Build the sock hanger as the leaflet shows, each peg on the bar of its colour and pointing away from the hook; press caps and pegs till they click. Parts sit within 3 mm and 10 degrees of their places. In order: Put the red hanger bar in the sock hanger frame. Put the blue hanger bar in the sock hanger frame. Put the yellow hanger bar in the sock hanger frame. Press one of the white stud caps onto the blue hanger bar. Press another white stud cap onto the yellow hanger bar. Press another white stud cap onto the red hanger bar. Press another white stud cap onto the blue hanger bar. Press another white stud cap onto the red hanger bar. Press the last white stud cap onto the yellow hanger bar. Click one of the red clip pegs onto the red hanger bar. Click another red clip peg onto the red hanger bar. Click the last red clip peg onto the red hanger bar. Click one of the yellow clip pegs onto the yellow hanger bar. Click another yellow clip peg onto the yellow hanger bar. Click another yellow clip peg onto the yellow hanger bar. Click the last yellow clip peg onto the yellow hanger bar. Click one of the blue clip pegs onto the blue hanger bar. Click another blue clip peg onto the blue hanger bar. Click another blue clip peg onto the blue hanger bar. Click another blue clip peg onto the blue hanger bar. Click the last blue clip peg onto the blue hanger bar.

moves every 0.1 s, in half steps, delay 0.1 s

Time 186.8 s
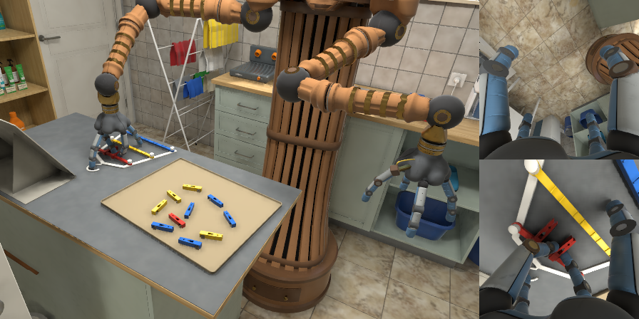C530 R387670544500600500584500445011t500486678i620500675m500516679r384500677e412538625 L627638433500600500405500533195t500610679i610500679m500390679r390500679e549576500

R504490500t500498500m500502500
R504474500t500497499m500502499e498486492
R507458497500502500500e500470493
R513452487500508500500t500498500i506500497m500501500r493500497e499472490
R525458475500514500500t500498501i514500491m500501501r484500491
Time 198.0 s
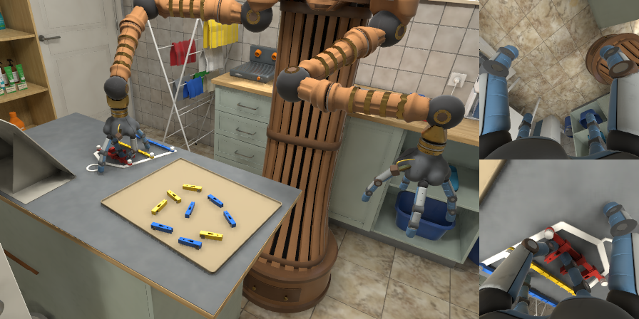C530 R398670537500600500416500554011t500485679i616500677m500515679r384500677e411539621 L627638433500600500405500533195t500610679i610500679m500390679r390500679e549575500

R504490500t500498499m500502499
R504474500500498500500t500498499
R506460499500496500500t500499500
R516454493500490500500i506500497m500501500r494500497
R528456485500482500500t500499501i516500491m500502501r484500491
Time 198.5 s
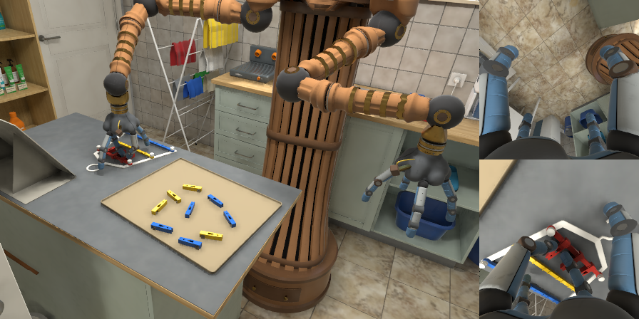C530 R398665536500600500415500552016t500482677i616500677m500517677r384500677e411536622 L627638433500600500405500533195t500610679i610500679m500390679r390500679e549575500

R545472474500468500500i517500491m500502501r483500491e496482472
R560490464500454500500t500499501i516500490m500502501r484500490e494492461
R578498454500444500500t500499501i514500491r487500491e493500444
R589500447500434500500i512500491r488500491e493504436
R596498444500428500500i509500493r491500493e494504426
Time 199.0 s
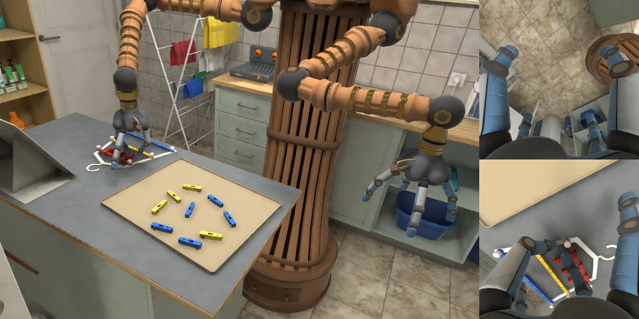C530 R412659528500600500402500519019t500480679i637500665m500519678r364500665e411531615 L627638433500600500405500533195t500610679i610500679m500390679r390500679e549575500

R600496442500426500500e497508418
R601498440500426500500i502500498e499508415
R601498440500426500500r499500499e503508408
R600498442501426498500r499500499e507508405
R600498442501426498500i501500499e512508401
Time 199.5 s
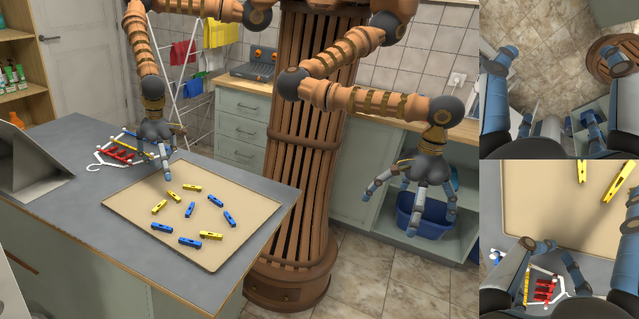C530 R438659511499600500413500450020t500480679i645500658m500519678r355500658e410531593 L627638433500600500405500533195t500610679i610500679m500390679r390500679e549575500

R597498443498428499500e516508406
R593498445498432499500e522508405
R582496452500442500500
R569496461500452500500
R550500472500464500500
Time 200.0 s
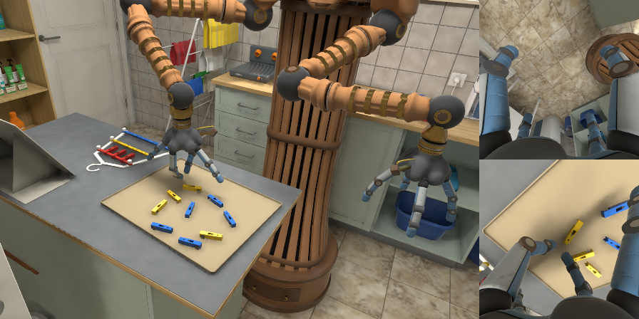C530 R463659496500600500462500407020t500480679i646500658m500519678r354500658e415532568 L627637433500600500405500533195t500610679i610500679m500390679r390500679e549575501

R532498482498476499500
R519502493498486499500
R510506499
R504506500
R503506499
